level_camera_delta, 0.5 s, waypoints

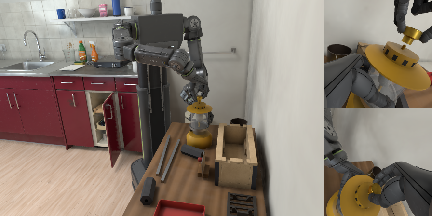R 143 389 1086, 0 100 0, 93 0 36, 20, tips 13 24 104, 20 57 105, 5 58 105, -9 36 47, -18 35 43. L 149 504 1093, -31 47 -83, -94 1 35, 75, tips 13 4 105, 18 -85 106, 4 -82 105, -10 -80 102, -22 -78 91. Base. Camera 624, -2 37 93, 100 5 0

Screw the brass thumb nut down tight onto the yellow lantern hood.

R502510497500493500485t501514496i499492498m500493498r500500500l500500500 L500503499500500500485t498483502i499506502m500506500r500503500l499497498 B500500500
